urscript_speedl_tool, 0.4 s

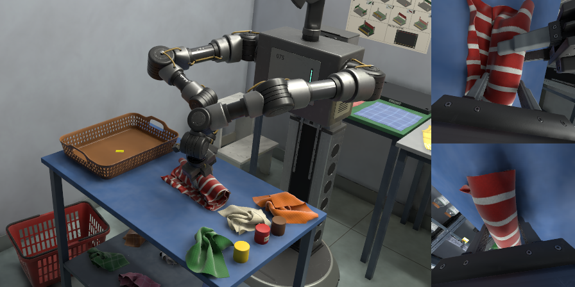R -13 908 1485, -23 76 -61, 70 57 44, 60. L 15 894 1431, 16 87 46, 70 -43 57, 59. Base. Camera 947, 3 47 88, 100 -7 0

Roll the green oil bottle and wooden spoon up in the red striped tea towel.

speedl(in_tool([0.000, 0.000, 0.000, 0.00, 0.00, 0.00]), a=5) # right
rq_move(140) # right
speedl(in_tool([0.004, 0.000, -0.001, 0.02, -0.01, 0.02]), a=5) # left
rq_move(94) # left
set_base([0.000, 0.000, 0.000])
